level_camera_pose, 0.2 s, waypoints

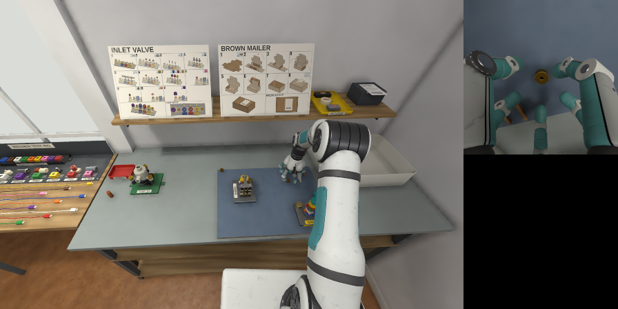R 318 791 630, 0 100 0, -34 0 94, 62, tips 0 -47 147, 34 -11 147, 21 29 147, -20 28 147, -35 -11 147. Base. Camera 857, 0 71 71, 100 0 0
R579698408500600500466500594062t500500500i500500500m500500500r500500500l500500500 B500500500

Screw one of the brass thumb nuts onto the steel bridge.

R579698408500600500438500579046t500511500i494502500m496495500r503495500l506502500
